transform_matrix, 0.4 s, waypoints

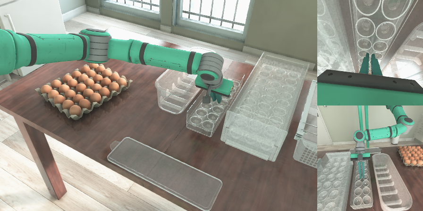R 309 -728 39, 39 -36 -85, 66 75 -1, 9. Camera -480 -336 726, 75 -14 -65, -18 -98 0
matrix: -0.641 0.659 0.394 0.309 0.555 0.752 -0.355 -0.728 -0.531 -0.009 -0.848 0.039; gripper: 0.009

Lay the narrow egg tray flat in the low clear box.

matrix: -0.640 0.660 0.394 0.309 0.555 0.752 -0.356 -0.728 -0.531 -0.009 -0.847 0.039; gripper: 0.019
